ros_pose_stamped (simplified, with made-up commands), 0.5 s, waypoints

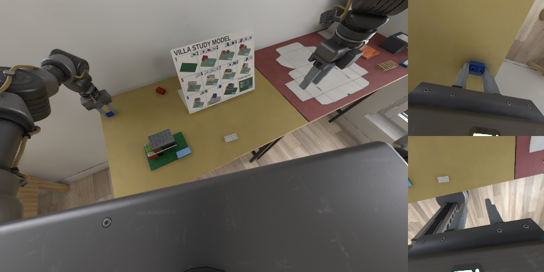R 383 -407 314, 0 1 -100, 24 -97 -1, 42. L 662 382 18, -1 -1 -100, -29 96 0, 31. Camera 112 -13 622, 45 -10 -89, -21 -98 0
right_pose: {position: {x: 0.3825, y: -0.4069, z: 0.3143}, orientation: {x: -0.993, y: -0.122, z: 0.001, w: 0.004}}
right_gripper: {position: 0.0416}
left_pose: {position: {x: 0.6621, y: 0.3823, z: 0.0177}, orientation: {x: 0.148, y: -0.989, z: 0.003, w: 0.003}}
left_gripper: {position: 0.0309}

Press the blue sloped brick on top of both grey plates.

right_pose: {position: {x: 0.3826, y: -0.4066, z: 0.3145}, orientation: {x: -0.993, y: -0.122, z: 0.002, w: 0.000}}
left_pose: {position: {x: 0.6555, y: 0.3736, z: 0.0478}, orientation: {x: 0.063, y: -0.998, z: -0.002, w: -0.002}}
left_gripper: {position: 0.0160}
